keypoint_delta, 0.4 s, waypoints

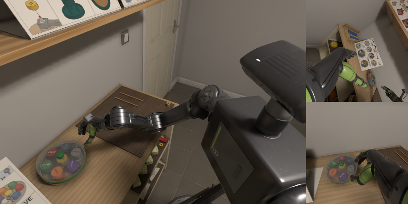R -260 600 467, -49 83 -27, -53 -4 84, 47, tips 15 16 124, 24 78 125, 6 77 125, -10 40 66, -22 39 59. L 25 496 -62, -63 9 77, 72 -30 62, 96, tips 15 12 123, 21 -106 124, 4 -106 125, -13 -107 122, -28 -104 102. Base. Camera 795, 3 64 76, 100 -4 0

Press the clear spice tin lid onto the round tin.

done
